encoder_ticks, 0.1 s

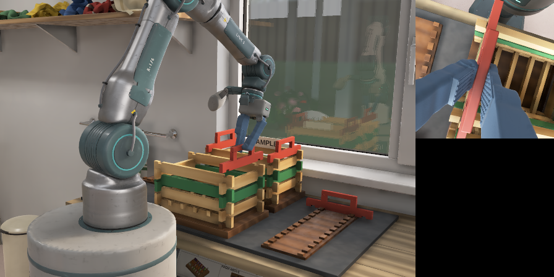R joints -9 20 106 -3 74 -9, 445 55 250, -33 -11 -94, -33 94 1, 11. Torso joints 200. Base. Camera -356 -987 526, 54 82 -18, 84 -55 1
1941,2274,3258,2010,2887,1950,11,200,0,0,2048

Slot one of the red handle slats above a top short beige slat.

1942,2284,3266,2012,2871,1955,0,200,0,0,2048
